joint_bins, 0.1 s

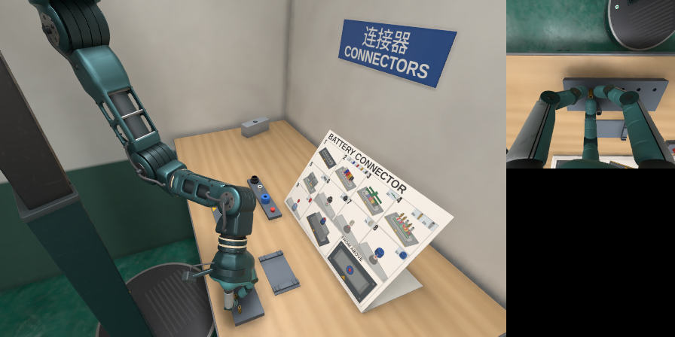R joints 78 22 75 -36 -80 -114, 108 -457 843, 0 0 -100, 80 60 0, 13, tips 0 -15 153, 13 7 153, -13 7 153. Torso joints 745. Base. Camera -83 -735 1432, 56 60 -56, 72 -69 -2

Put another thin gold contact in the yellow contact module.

128 128 127 128 129 128 23 128 128 128 128 128 128 128 128 128 128 128 128 128
